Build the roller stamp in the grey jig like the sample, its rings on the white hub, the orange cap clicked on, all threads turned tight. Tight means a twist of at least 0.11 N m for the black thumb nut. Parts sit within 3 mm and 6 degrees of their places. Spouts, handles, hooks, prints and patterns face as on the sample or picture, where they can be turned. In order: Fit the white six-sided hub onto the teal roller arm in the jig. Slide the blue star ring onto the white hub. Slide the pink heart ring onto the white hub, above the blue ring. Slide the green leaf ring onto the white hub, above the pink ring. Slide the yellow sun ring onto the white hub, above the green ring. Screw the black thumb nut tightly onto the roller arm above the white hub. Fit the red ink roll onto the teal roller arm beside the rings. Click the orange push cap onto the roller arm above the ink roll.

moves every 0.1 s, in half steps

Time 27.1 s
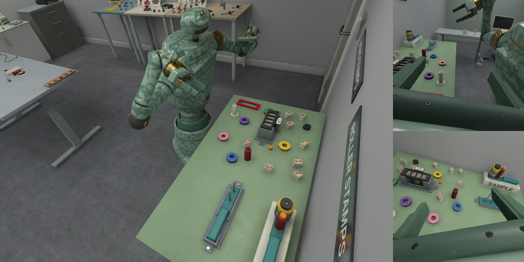C544 R489623431576550458478459411110e411655433 L544639543449507414415512552110e565684643

hold
L498494496
L499486492504498500500
L498494472511494500500
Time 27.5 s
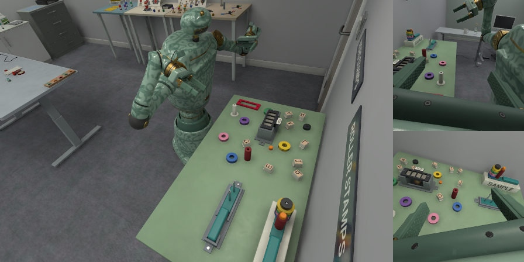C544 R489623431576550458478459411110e411655433 L544638542450509414415510551110e567682642

R498498501 L497514449516488497500
L496530427525484497500
L496540414530480498500
L495542408531478497500e554464410
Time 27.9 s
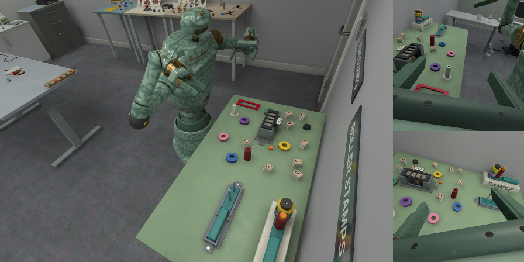C544 R489623431576550458478459411110e411655433 L543645525460526412409503542110e577673633

L496542409533476496460e548466393
L493544413533476496460
L491544418533478496460
L490542425533478496470
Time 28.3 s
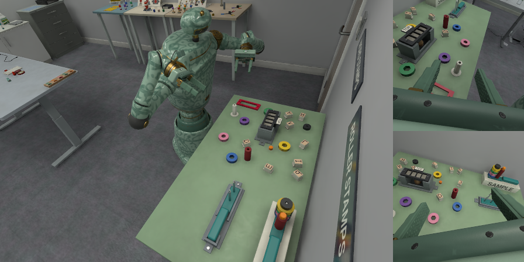C544 R489623431576550458478459411110e411655433 L541654506475548416404497527047e586666609

L487542433533478496500
L484542441531478497500
L484542446531478497500
L481540454533478496500
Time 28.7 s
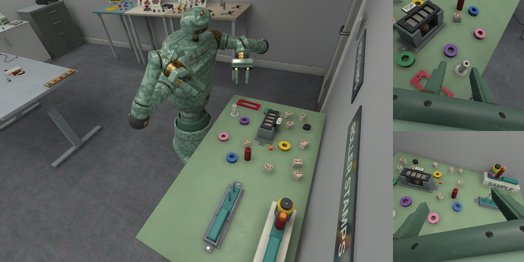C544 R489623431576550458478459411110e411655433 L538663494488568428401494510042e587656588

L479540459533478496500
L477540464531478497500
L475538470531478497500
L475536474531480497500
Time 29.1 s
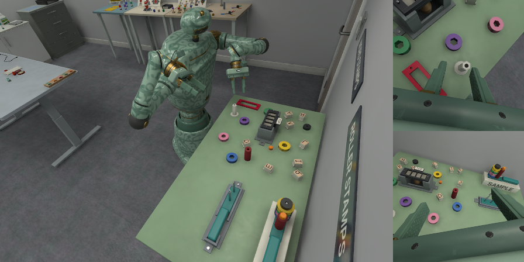C544 R489623431576550458478459411110e411655433 L533672486501584446400496493042e581646569

L475536474530480498500
L479534479523484498500
L487532486517488499500
L493522494511494500500
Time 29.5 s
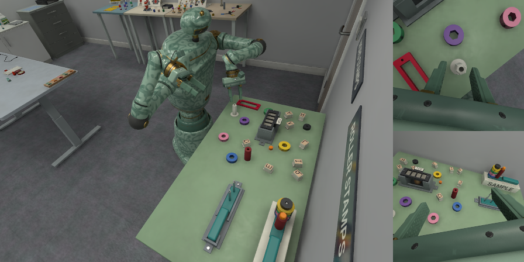C544 R489623431576550458478459411110e411655433 L530680482507592461402500482042e574642557

L497508497
hold
hold
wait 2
L493516499
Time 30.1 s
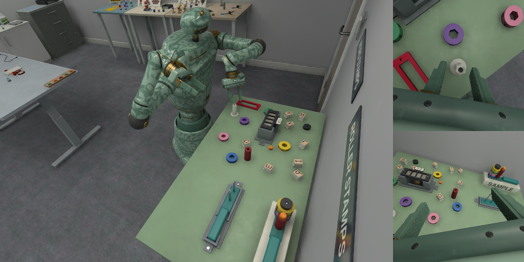C544 R489623431576550458478459411110e411655433 L529680481507592462402500482042e573642556

L486532498
L490540498
L498540501
L501538502
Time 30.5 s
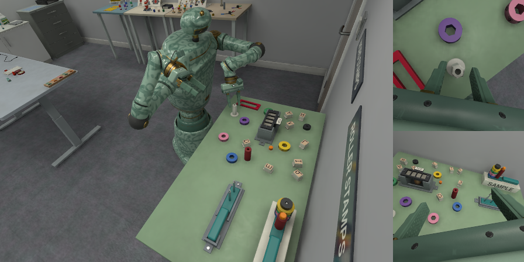C544 R489623431576550458478459411110e411655433 L527689481507592462402500482042e572647555

L501532502
L500518500
hold
L499500503
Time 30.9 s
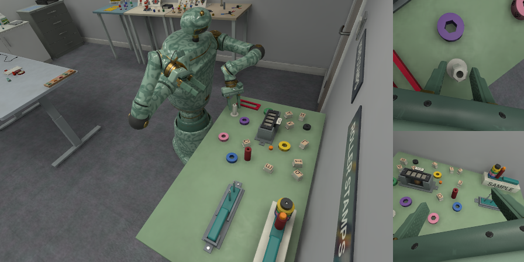C544 R489623431576550458478459411110e411655433 L528693481507592462402499482042e572650556

L499500503500500500477
hold
hold
L500498500499500498496
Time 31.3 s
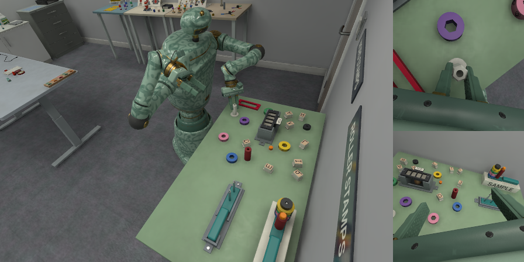C544 R489623431576550458478459411110e411655433 L528693481507592462402499482021e572650556

hold
L498500501
hold
hold
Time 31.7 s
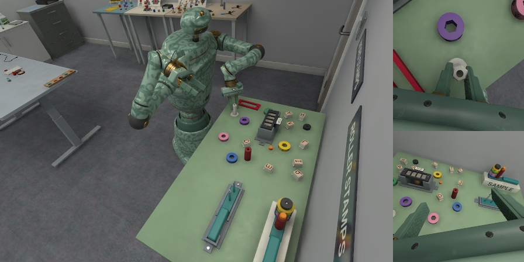C544 R489623431576550458478459411110e411655433 L528693481507592461402500482021e572650556

L498498501e500490500
R497488503e498490501 L498486501e499468503
R495470504499500498500e495472502 L498468501e494442507
R495454504e491458504 L499454503e492426510
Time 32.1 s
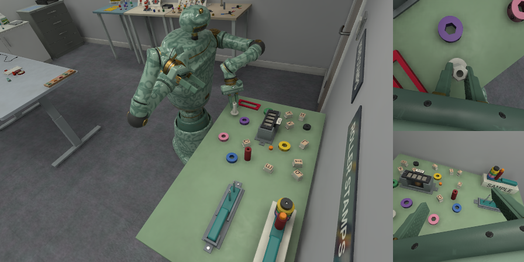C544 R488619431576549458477459411110e411652433 L527689481507592461402500482021e572643556

R496448502e491448504 L501448502e490424511
R500452500e491448504 L500450500e490432511
R502460499e493454503 L500458500e489440509
R502472499e494466505 L500470500e489450509
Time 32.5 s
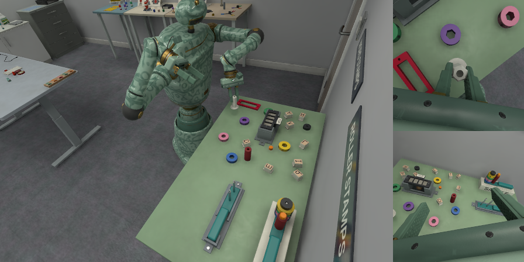C544 R488609431576549458477459411110e409641434 L527679481507592462402500482021e569627558

R502486499500500500500e495482504 L503486501e493466508
R502498499e499496503 L502498499e495486502
hold
hold
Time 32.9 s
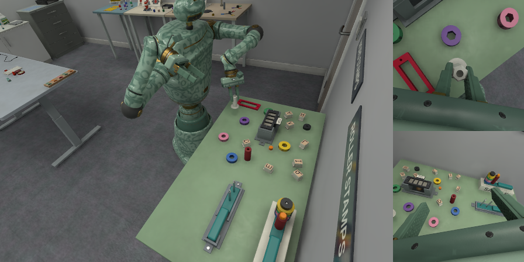C544 R489608430576550458478460411110e408639435 L528678481507592462402500482021e568623559

hold
hold
L499498503 B502496496
B505487488
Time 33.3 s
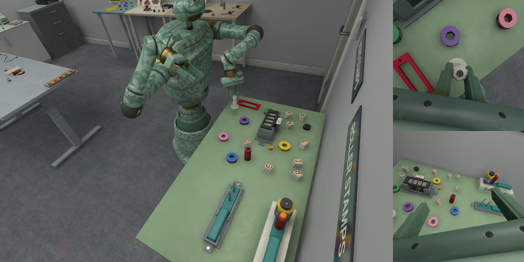C544 R488608430576549457477459412110e407639434 L527678480507592461401500483021e568623558

B509477479
B513468470
B517459462
B519452456
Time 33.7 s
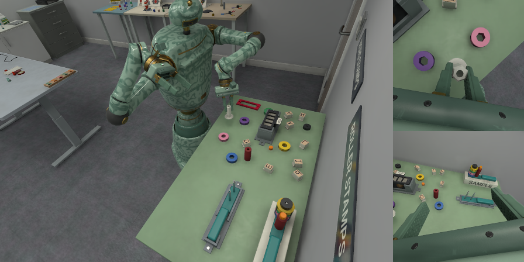C544 R471608411571549450468459414110e394639425 L515678456503592461400500493021e565623535

B521446451
B522442446
B523439443
B523438443
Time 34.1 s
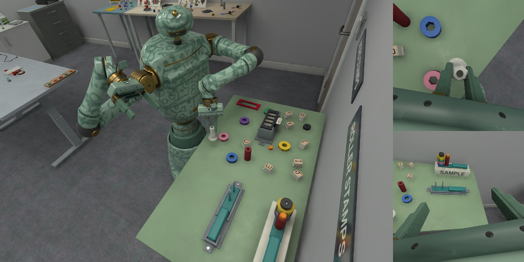C544 R439608383562549439454459421110e366639411 L490678421496592461400500510021e553623491

B523438444
B522441446
B521446450
B519451455
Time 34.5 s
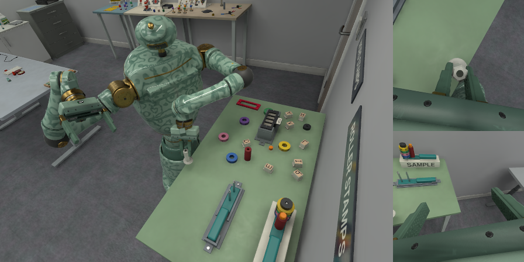C544 R404608362551549430442460429110e336639401 L461678391490592462403500525021e533623449

B517458461
B514466468
B510475477
B506485486
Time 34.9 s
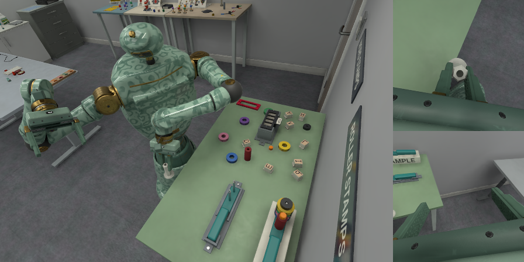C544 R384608353545549426436460434110e317639397 L443678377487592463406500534021e518623426

B503494495
hold
hold
hold
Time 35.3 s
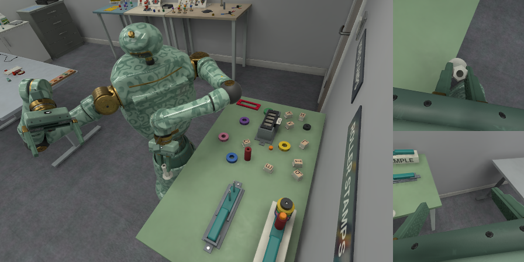C544 R384608353545549425436459435110e316639397 L442678377487592463406500534021e517623424

hold
hold
hold
L510486498
L524472496500502500500
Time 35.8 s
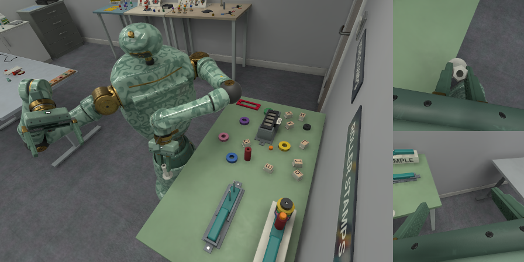C544 R383608352545549425436460435110e316639397 L443677376487592463406500534021e518622424

L554472489500504500500
L581480481500506500500
L597482476501506502500
L604480473500508500500
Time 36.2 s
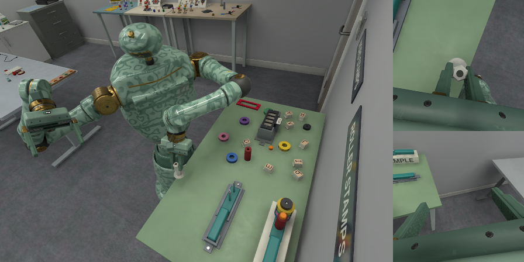C544 R383608352545549425436459435110e316639397 L459672372485592464407500538021e529621430

L607480474500508500500
L605480474500508500500
L605480474500506500500
L604478473500506500500
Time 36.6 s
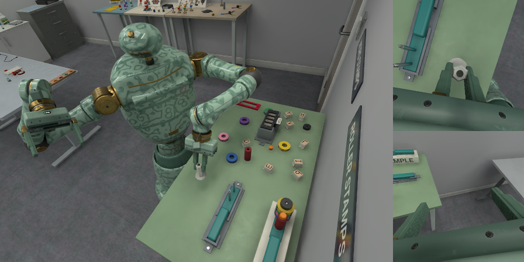C544 R383608353545549425436460435110e316639397 L482668366483592465410500543021e540620439

L604478473500508500500
L603480475500508500500
L591484478499506498500
L573488482499504498500
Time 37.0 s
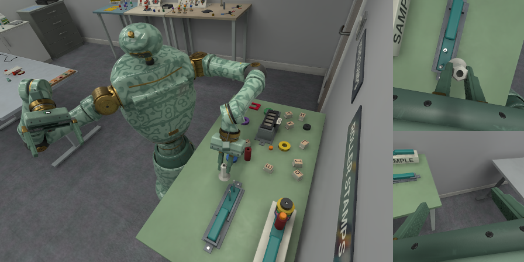C544 R384608353545549425436459435110e316639397 L504665360481592466412499548021e545619444

L553498487500504500500
L535504491
L518506496
L504502500499500498500
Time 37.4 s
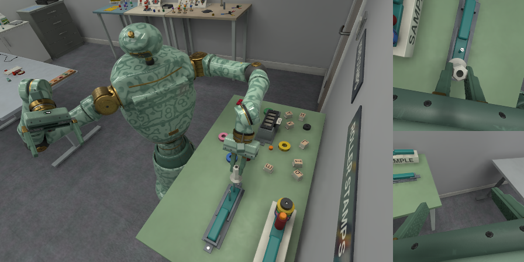C544 R384608352545549425436459435110e316639397 L513665358480592467413499550021e546619445

hold
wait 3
L498498501
hold
L499498503
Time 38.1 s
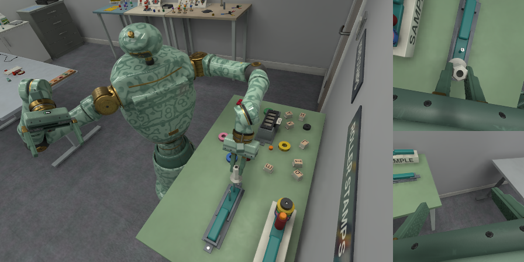C544 R383608352545549425436459435110e316639397 L512665358481592466413500550021e546619445

hold
hold
L496504500
L491512500500502500500
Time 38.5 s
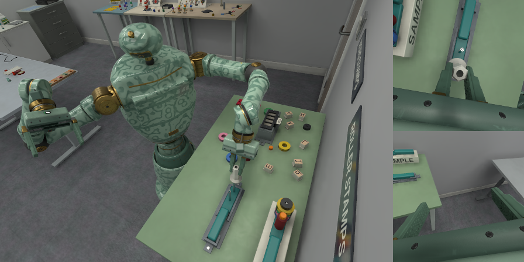C544 R383608353545549425436459435110e316639397 L512666358481592466413500550021e546619445

L490514502
L492510501
L496508502
L498512501
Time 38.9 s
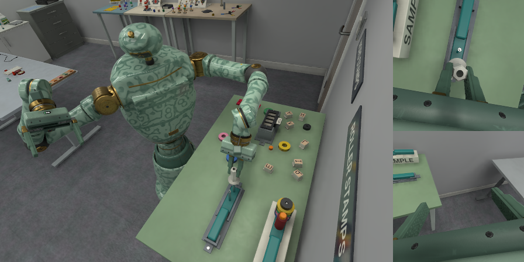C544 R383608353545549425436459435110e316639397 L510668358480592467414500551021e546621445

L500516500
L501518502
L501520502
L500526500
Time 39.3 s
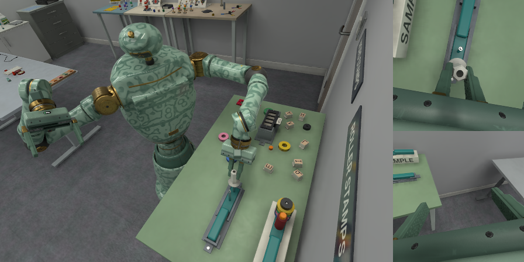C544 R383608353545549425436459435110e316639397 L510673358480592466414500551021e546623445

L500534500
L501542502
L501546502
L500546500
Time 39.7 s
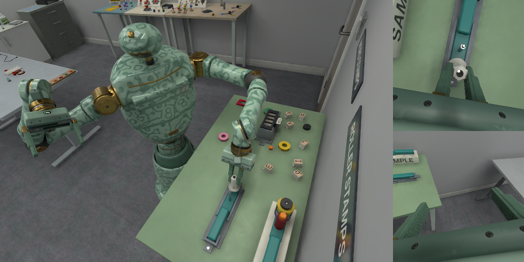C544 R383608353545549425436459435110e316639397 L510682358480592467414500551021e546628445

L500542500
L501538502
L501528502
L500516500
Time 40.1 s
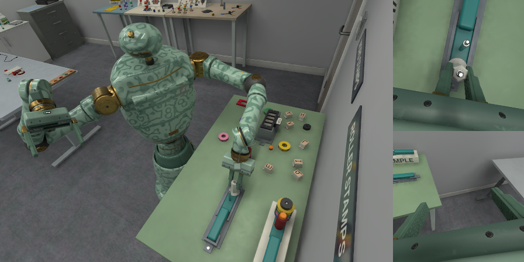C544 R383608352545549425436459435110e316639397 L510690358480592466414500551021e546632445

L500506500
hold
hold
L500500500
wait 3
L500500500500500500513
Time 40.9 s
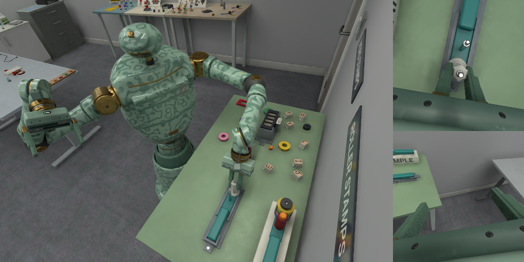C544 R383608353545549425436459435110e316639397 L510690358480592467414500551021e546633445

hold
L500498500
L499484503
L498468505
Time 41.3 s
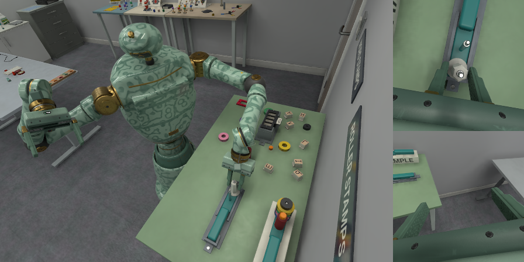C544 R383608352545549425436459435110e316639397 L510689358480592467414500551034e546632445

L500462515500494500500
L502468528502488499500
L504484542502480499500
L504500557502472499500
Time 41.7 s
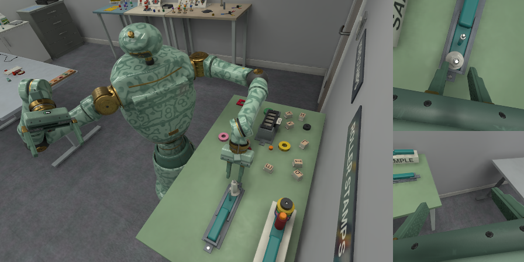C544 R383608352545549425436459435110e316639397 L511683363484592465410500543034e550628449

L506512566503468501500
L505518570503466501531
L506522572503466501500
L506520572504466500500
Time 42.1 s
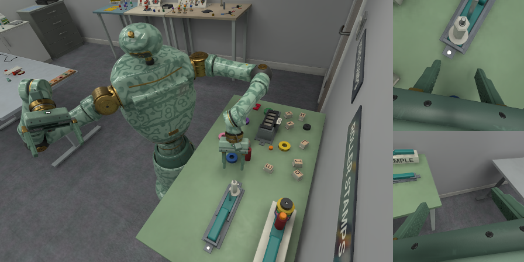C544 R383608352545549426436460435110e316639397 L512686378492593463402499519065e556629459

L505518570504466498500
L504520571502466499500
L505520568503466501500
L505518564504470500500
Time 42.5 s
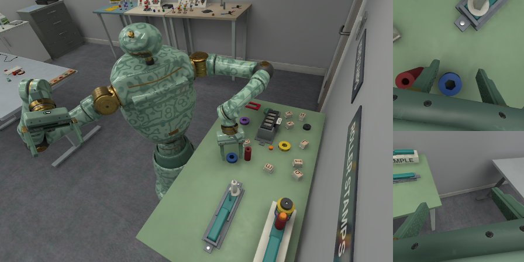C544 R383608353545549425436460435110e316639397 L513690394502593464400499493065e560631468

L503520551504476498500
L502522534502484499500
L501516517500492500500
L501506506
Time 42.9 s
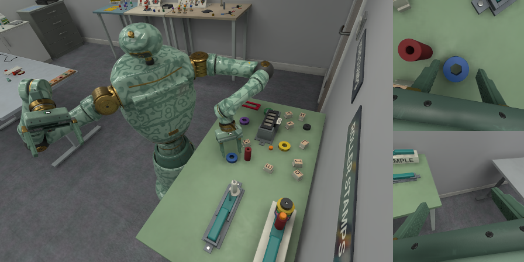C544 R383608353545549425436459435110e316639397 L514694402507594466402500480065e561633471

hold
hold
L501516502
L501534502
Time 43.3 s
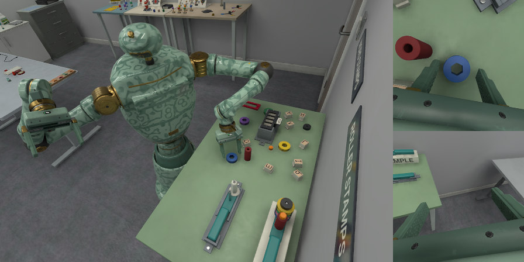C544 R383608353545549425436459435110e316639397 L514697402507594466402500480065e561633472

L501540502
L502536504502500499500
L501520502
L498506501
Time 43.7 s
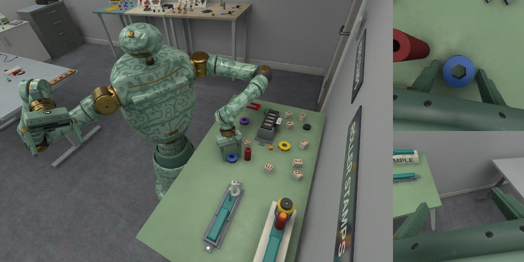C544 R383608353545549425436459435110e316639397 L514703402507594467402500480065e561637471

hold
L501500502500500500483
hold
hold
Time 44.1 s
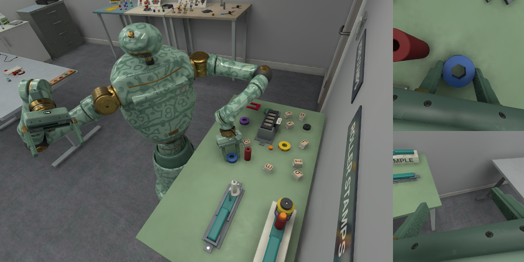C544 R383608353545549425436459435110e316639397 L514703402507594467402500480051e561637471

hold
hold
L500498500500500500496
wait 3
L498480496
L497458488
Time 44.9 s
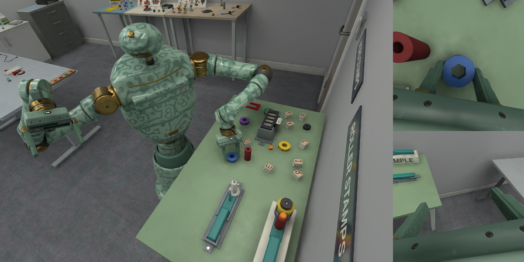C544 R384608353545549425436459435110e316639397 L514700402507594467402500480051e561637471

L494446463500498500500
L494442439
L494444424
L493446417498498501500
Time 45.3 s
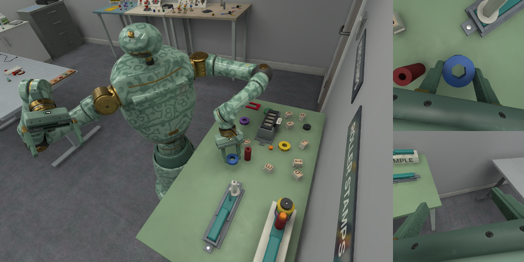C544 R383608352545549425436459435110e316639397 L513688388507594467402500479051e558631462

L492446414
L492446416498498501500
L493448417
L495452421
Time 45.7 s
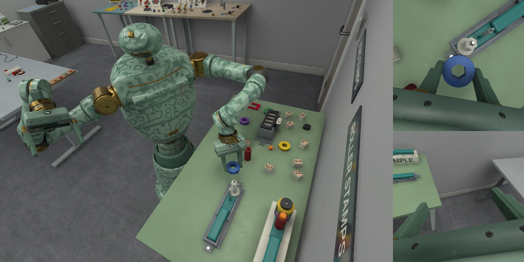C544 R383608352545549425436459435110e316639397 L511677369507594467403500477051e550625449

L495462432500498500500
L497476449
L498500466497498499500
L500516480
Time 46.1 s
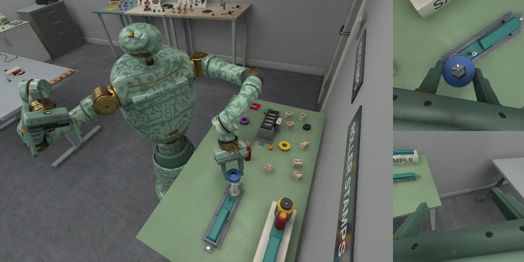C544 R383608352545549425436459435110e316639397 L510675359508594467403500476051e542622441

L500514491
hold
hold
hold
L503514501500502500500
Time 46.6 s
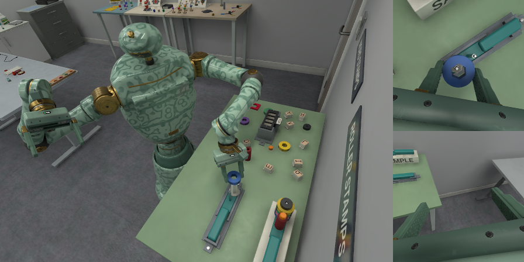C544 R383608353545549425436459435110e316639397 L511676358508594467403500476051e542624440

L503528501
L503528501
L500524500
L500526500
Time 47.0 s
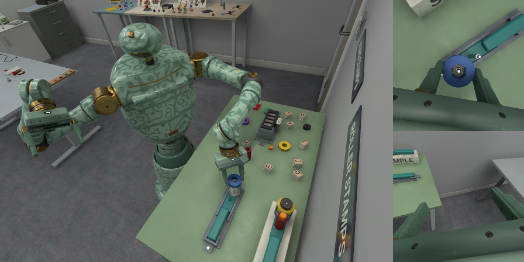C544 R383608352545549425436460435110e316639397 L511682358508594467403500477051e542627440

L500532500
L501540502
L501546502
L500546500
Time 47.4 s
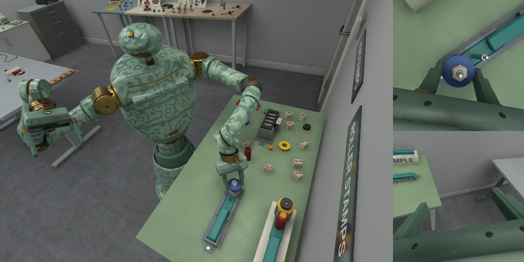C544 R383608352545549425436459435110e316639397 L511690358508594467403500477051e542632440

L500542500
L501532502
L500520500
L500510500
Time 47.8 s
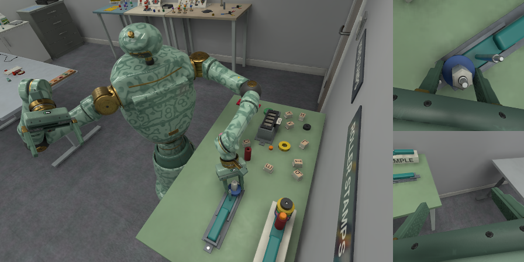C544 R383608353545549425436459435110e316639397 L511698358507594467403499477051e541636440

hold
hold
L501498502500500500510
hold
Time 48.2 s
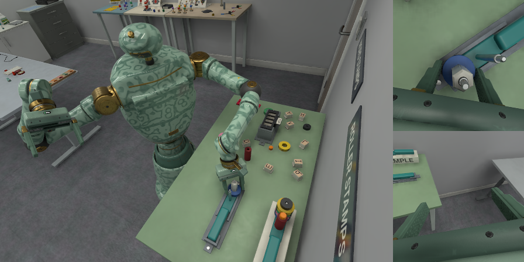C544 R383608352545549425436459435110e316639397 L511698358508594467403500477061e541637440

L500498500
hold
L500494500
L500478504500502500500
L500460509500504500500
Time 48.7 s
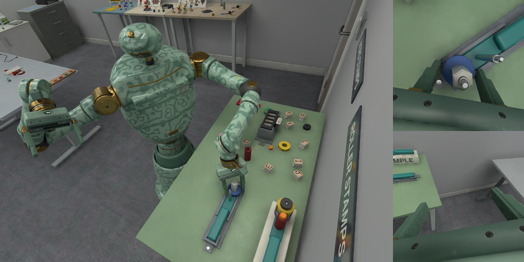C544 R383608352545549425436460435110e316639397 L511696358507594467403500477061e541635440

L496456521500512500500
L498462534500520500500
L497476547502530499500
L495490557502536499500
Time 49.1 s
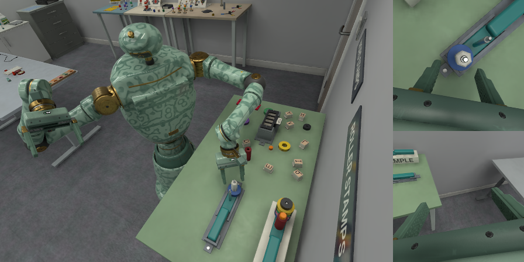C544 R383608352545549425436460435110e316639397 L511688365503594466400500492061e547631446

L494500560502536499500
L495502562502536499500
L495502562503538501500
L495502562503538501504
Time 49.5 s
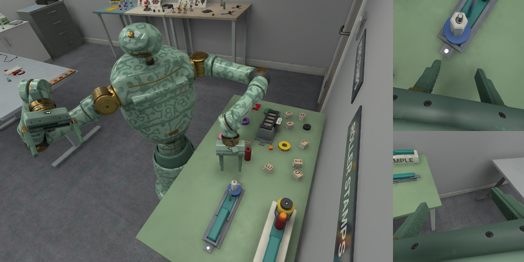C544 R383608352545549426436460435110e316639397 L509688378494594467402501520061e554630456

L495502562502538499500
L495502562500536500500
L495500562501536502500
L497500561503538501500
